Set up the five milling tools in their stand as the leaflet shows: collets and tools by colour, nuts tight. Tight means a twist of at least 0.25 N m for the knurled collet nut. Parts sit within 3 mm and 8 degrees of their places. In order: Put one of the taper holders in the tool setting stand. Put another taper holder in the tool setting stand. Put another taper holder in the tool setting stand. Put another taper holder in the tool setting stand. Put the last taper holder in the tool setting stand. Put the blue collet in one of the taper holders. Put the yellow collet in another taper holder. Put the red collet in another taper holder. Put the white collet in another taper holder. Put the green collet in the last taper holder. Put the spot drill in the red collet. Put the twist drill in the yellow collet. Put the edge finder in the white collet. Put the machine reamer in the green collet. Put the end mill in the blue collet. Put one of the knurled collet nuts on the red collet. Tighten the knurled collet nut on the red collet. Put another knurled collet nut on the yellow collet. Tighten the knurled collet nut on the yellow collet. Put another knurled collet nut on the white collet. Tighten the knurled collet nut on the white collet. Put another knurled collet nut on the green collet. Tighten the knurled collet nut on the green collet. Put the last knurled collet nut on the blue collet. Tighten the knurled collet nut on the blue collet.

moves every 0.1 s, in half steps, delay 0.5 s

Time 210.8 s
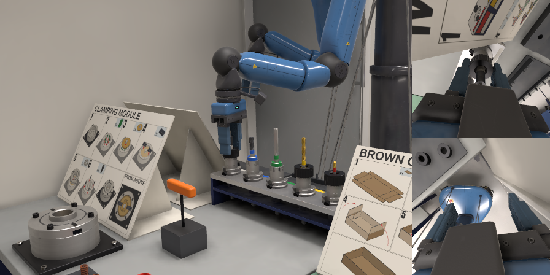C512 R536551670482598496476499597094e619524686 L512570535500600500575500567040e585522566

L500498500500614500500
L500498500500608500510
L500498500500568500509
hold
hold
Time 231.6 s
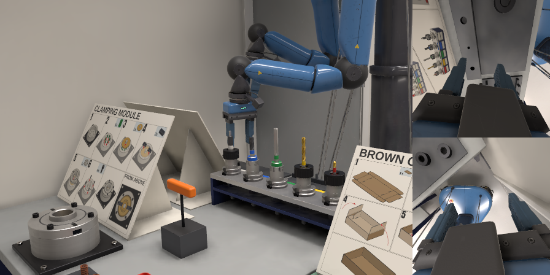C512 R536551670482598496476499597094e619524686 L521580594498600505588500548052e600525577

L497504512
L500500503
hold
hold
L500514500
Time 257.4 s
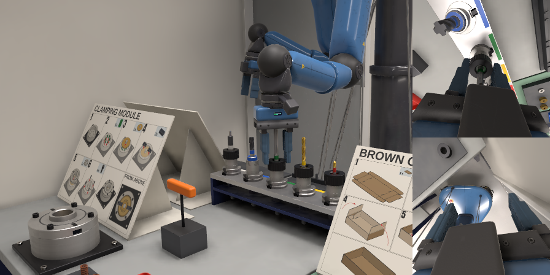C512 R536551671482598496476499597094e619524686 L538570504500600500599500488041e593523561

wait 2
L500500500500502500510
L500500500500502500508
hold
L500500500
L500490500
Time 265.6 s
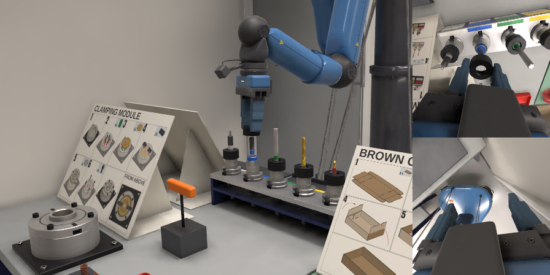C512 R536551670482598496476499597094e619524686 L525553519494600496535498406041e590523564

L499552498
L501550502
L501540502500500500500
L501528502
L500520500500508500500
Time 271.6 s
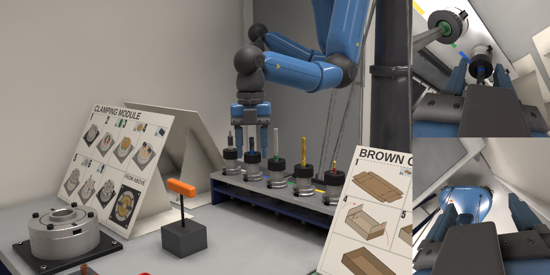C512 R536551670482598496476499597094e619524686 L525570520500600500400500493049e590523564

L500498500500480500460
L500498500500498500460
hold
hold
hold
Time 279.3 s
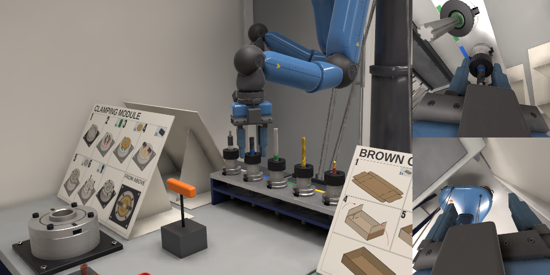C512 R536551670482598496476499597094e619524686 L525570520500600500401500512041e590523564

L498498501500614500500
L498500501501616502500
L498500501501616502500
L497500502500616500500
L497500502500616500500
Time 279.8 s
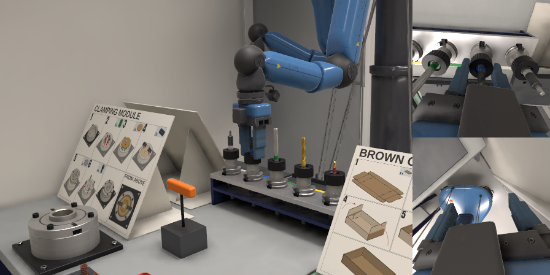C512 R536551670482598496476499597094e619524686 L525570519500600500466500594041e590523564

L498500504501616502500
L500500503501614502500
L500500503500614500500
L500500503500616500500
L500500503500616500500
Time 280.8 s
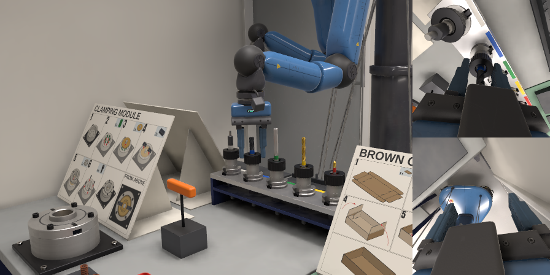C512 R536551670482598496476499597094e619524686 L525570519500600500595500470041e590523564

hold
L500500503502500499510
L500500503502500499508
hold
hold
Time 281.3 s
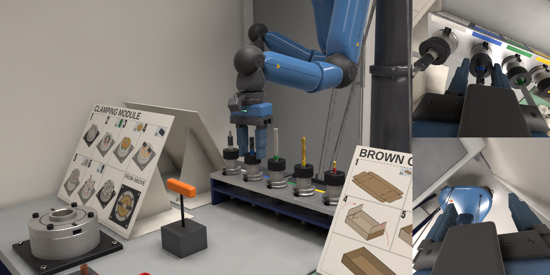C512 R536551670482598496476499597094e619524686 L525570519500600500576500435041e590523564

L501498502500490500500
L502498499500450500500
L502500499500408500500
L500500500500388500500
L500500500500384500500
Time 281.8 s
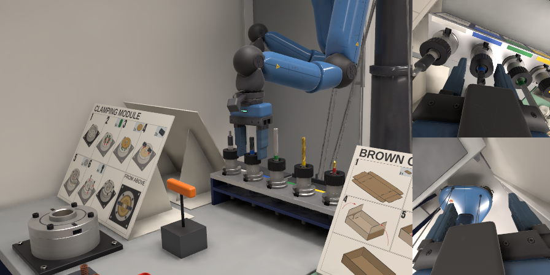C512 R536551670482598496476499597094e619524686 L525570520500600500575500434049e590523564

L500500500500386500500
L501500502500386500500
L500498500500384500500
L500498500500384500500
L500500500500386500500
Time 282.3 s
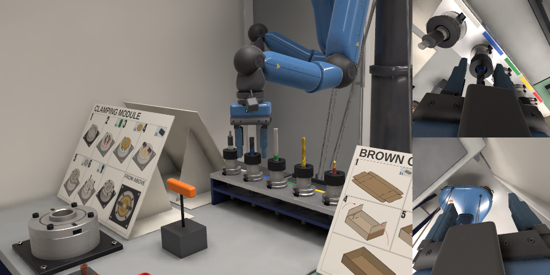C512 R536551670482598496476499597094e619524686 L525570520500600500599500511049e590523564

L500500500500386500500
L500500500500386500500
L500498500500384500500
L500498500500384500500
L500500500500386500500
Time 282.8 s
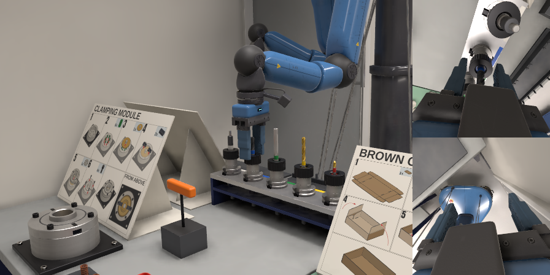C512 R536551670482598496476499597094e619524686 L525570520500600500545500589049e590523564

L500500500500386500500
L500498500500384500500
L500498500500384500500
L501500502500386500500
L501500502501386502500
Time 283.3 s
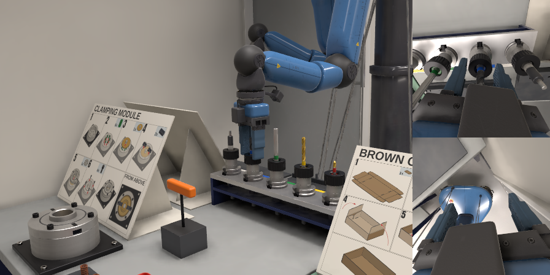C512 R536551670482598496476499597094e619524686 L525570520500600500440500580049e590523564

L500500500501384502500
L500498500500386500500
L500498500500394500460
L500500500500434500460
L502500499500478500460
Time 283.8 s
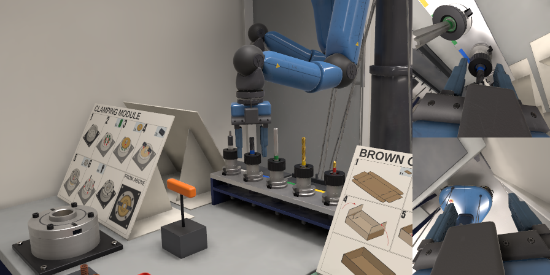C512 R536551670482598496476499597094e619524686 L525570520500600500404500471049e590523564

hold
L500500500500500500460
L500500500500500500490
L501500502500508500490
L501500502500546500490
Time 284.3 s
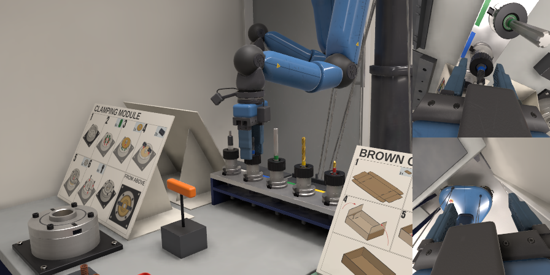C512 R536551670482598496476499597094e619524686 L525570520500600500448500414048e590523564

L500500500500588500500
L500500500500606500500
L500500500500608500500
L500500500500608500500
L500500500500610500500
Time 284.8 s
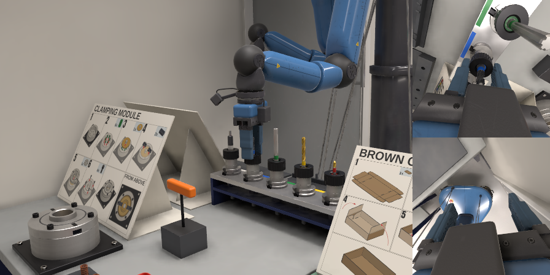C512 R536551670482598496476499597094e619524686 L525570520500600500442500418041e590523564

L500500500500610500500
L498500501500608500500
L497500500500608500500
L497500500500608500500
L497500500500608500500
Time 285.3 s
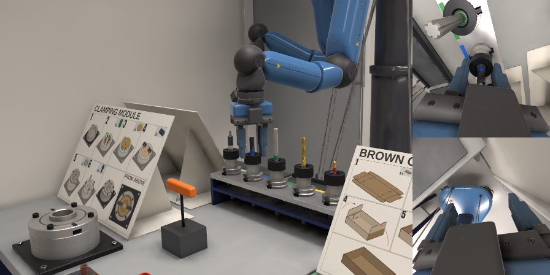C512 R536551670482598496476499597094e619524686 L525570520500600500400500505041e590523564

L498500501501608502500
L498500501501608502500
L497500502500610500500
L497500502500610500500
L497500502501608502500
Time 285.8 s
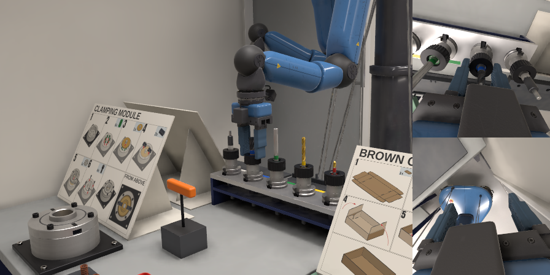C512 R536551670482598496476499597094e619524686 L525570520500600500454500589041e590523564

L497500502501608502500
L497500502500608500500
L498500504500610500500
L500500503500610500500
L498500501500612500500
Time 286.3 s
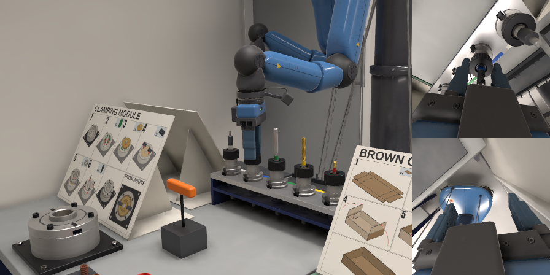C512 R536551670482598496476499597094e619524686 L525570519500600500562500578041e590523564

L498500501501604502490
L499500498501564502490
L499500498500524500490
L497500500500506500490
L497500500500502500490
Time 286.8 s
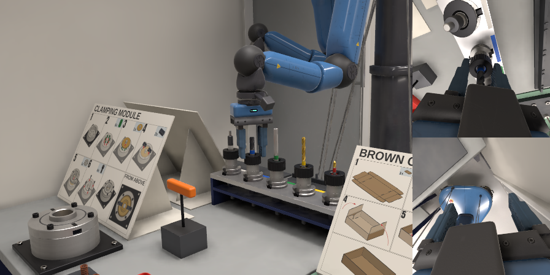C512 R536551671482598496476499597094e619524686 L525570520500600500600500496040e590523564

hold
hold
hold
hold
L498500501500522500500
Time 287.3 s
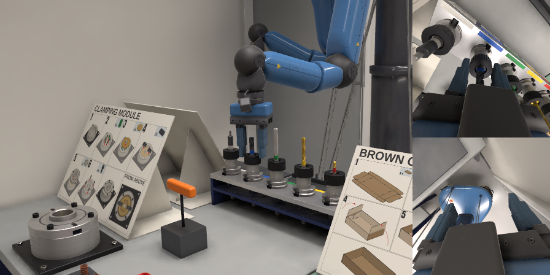C512 R536551670482598496476499597094e619524686 L525570520500600500591500459041e590523564

L498500501500540500500
L497500500500530500500
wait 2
L498500501
L498500501501506502510
L498500501501504502508
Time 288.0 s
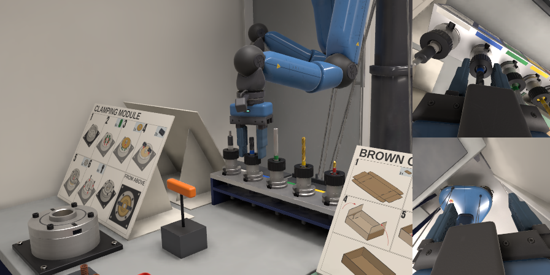C512 R536551670482598496476499597094e619524686 L525570520501600500583499445041e590523564

hold
hold
hold
L500500500500502500500
L502496499
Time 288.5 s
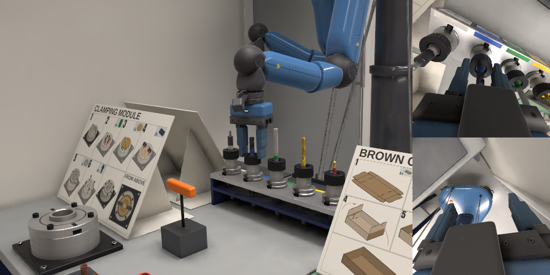C512 R536551670482598496476499597094e619524686 L525570519500600500582500443041e590523564

L502480499
L502462503498498501526
L509450516499486506500
L520444533502476509500
L527454560500478510500
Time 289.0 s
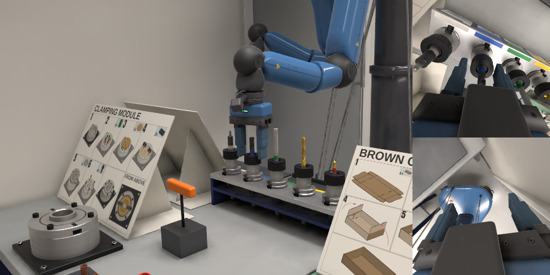C512 R536551670482598496476499597094e619524686 L525570520500600500581500441049e590523564

L531470587499488508500
L531486604499502506500
L529498611500510503500
L525506614501512504500
L523510610501510504500
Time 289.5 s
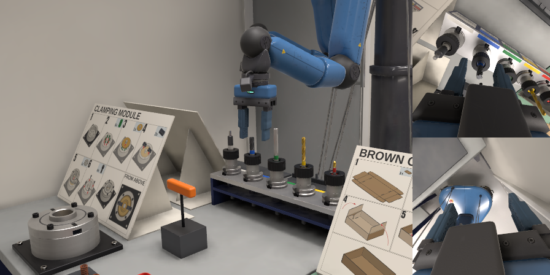C512 R536551670482598496476499597094e619524686 L529557527494600499588505452060e596524568

L521508602501510504500
L521506587501512504500
L515506564501510502500
L508504541501506502500
L503502520
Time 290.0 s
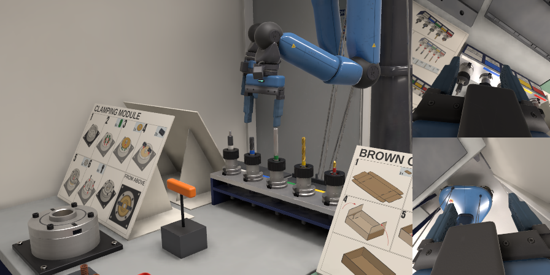C512 R536551671482598496476499597094e619524686 L537556560489599498584509446075e615525578

hold
hold
hold
hold
hold
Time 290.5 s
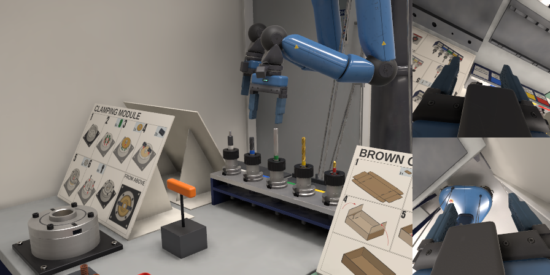C512 R536551670482598496476499597094e619524686 L540557572487599499580510441075e623524576

hold
L498502501
hold
hold
hold
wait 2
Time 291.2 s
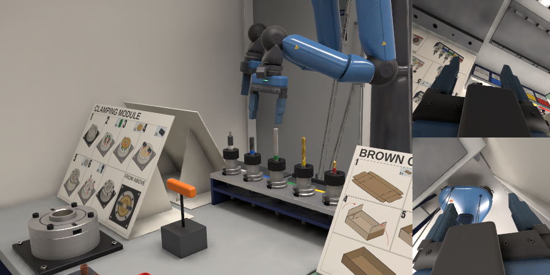C512 R536551670482598496476499597094e619524686 L539558572487599499580510441075e623524576

hold
hold
hold
hold
hold
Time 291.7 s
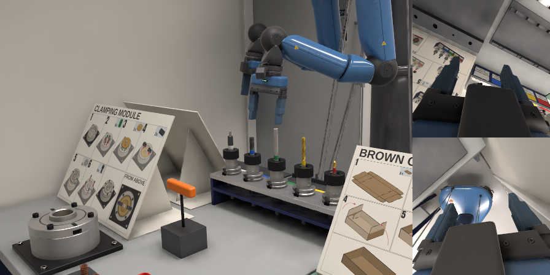C512 R536551670482598496476499597094e619524686 L539558572487599499580510441075e623524576

hold
hold
hold
hold
hold
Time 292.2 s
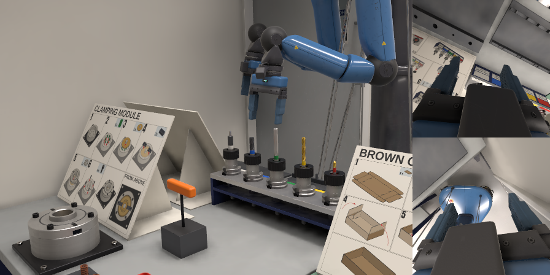C512 R536551670482598496476499597094e619524686 L539558572487599499580510441075e623524576

done
